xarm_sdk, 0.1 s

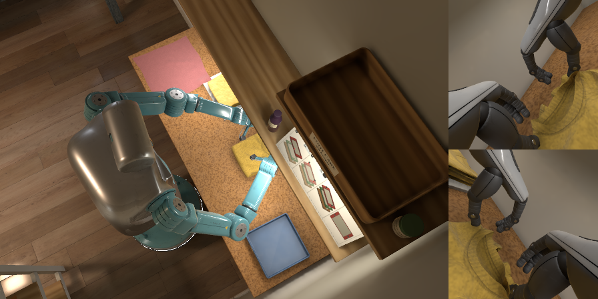R 612 -228 44, 18 5 -98, 94 28 18, 32, tips 15 24 124, 21 70 126, 4 70 125. L 628 -118 46, 15 -10 -98, -83 53 -18, 32, tips 15 -23 124, 21 -70 125, 4 -70 125. Base. Camera 108 -497 1698, 17 25 -95, 81 -59 -1
right.set_servo_cartesian([611.6, -227.7, 44.0, 169.3, -0.1, 106.5])
right.set_gripper_position(281)
right.move_thumb(14.7, 23.5, 124.4)
right.move_index(21.2, 70.4, 125.7)
right.move_middle(4.1, 70.1, 125.4)
left.set_servo_cartesian([627.8, -118.0, 45.6, -169.4, -0.4, -122.6])
left.set_gripper_position(282)
left.move_thumb(14.7, -23.4, 124.1)
left.move_index(21.4, -70.3, 125.3)
left.move_middle(4.2, -70.3, 125.1)
base.move(0.0, 0.0, 0.0)

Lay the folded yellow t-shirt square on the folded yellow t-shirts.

right.set_servo_cartesian([621.2, -227.8, 44.2, 165.4, 0.0, 107.0])
right.set_gripper_position(286)
right.move_thumb(14.8, 23.0, 124.4)
right.move_index(21.1, 70.0, 125.7)
right.move_middle(4.1, 70.1, 125.3)
left.set_servo_cartesian([637.8, -120.3, 44.9, -165.3, -0.2, -123.1])
left.set_gripper_position(290)
left.move_thumb(14.9, -23.1, 124.2)
left.move_index(21.4, -71.2, 125.3)
left.move_middle(4.2, -70.4, 125.1)
